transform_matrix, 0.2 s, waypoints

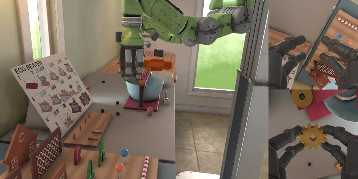R 508 -173 987, 1 -1 -100, 36 93 0, 36, tips 18 -26 146, 18 25 146, -18 25 146, -18 -26 146. L 437 468 1086, 0 0 -100, -41 91 0, 27, tips 19 21 147, 18 -21 147, -18 -21 147, -18 21 147. Base. Camera 319 1184 1269, 14 -94 -31, -99 -15 3
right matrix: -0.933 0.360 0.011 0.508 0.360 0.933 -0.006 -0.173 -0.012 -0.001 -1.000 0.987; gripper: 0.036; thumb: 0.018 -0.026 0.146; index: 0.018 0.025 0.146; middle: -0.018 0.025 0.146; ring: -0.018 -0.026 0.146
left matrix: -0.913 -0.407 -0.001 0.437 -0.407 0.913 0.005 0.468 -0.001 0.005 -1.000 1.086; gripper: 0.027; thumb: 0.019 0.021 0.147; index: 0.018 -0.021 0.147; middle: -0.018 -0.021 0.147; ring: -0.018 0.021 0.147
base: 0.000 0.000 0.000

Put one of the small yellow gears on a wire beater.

right matrix: -0.990 0.140 0.005 0.482 0.140 0.990 0.001 -0.128 -0.004 0.002 -1.000 1.014; gripper: 0.021; thumb: 0.019 -0.014 0.142; index: 0.018 0.007 0.140; middle: -0.018 0.007 0.140; ring: -0.018 -0.008 0.140
left matrix: -0.913 -0.407 0.000 0.437 -0.407 0.913 0.004 0.468 -0.002 0.004 -1.000 1.086; middle: -0.018 -0.022 0.147
base: 0.000 0.000 -0.001
